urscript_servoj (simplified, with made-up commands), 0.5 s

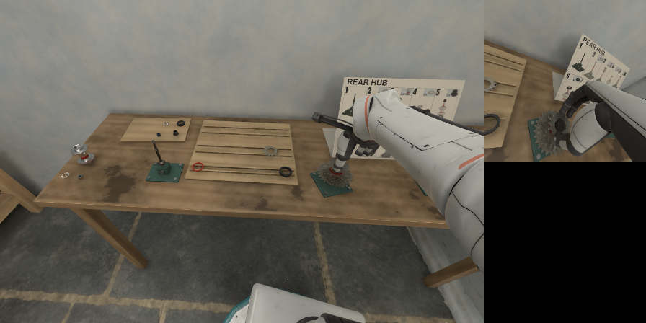R joints -1 -13 123 -31 41 22, 554 -14 112, 1 0 -100, 95 -31 1, 44, tips 21 34 176, 33 97 177, 9 101 178, -15 61 80, -32 60 73. Torso joints 357. Base. Camera 18 177 604, 67 17 -72, 25 -97 0
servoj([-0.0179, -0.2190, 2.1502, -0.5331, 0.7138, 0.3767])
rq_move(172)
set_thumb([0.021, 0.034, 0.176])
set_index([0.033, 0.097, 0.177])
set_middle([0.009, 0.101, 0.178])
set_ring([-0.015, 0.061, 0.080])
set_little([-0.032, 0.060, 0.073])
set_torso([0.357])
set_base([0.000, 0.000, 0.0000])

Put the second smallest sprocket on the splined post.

servoj([-0.0172, -0.2089, 2.1708, -0.5412, 0.6791, 0.4066])
rq_move(200)
set_thumb([0.023, 0.051, 0.172])
set_index([0.032, 0.091, 0.176])
set_middle([0.009, 0.092, 0.175])
set_little([-0.031, 0.060, 0.073])
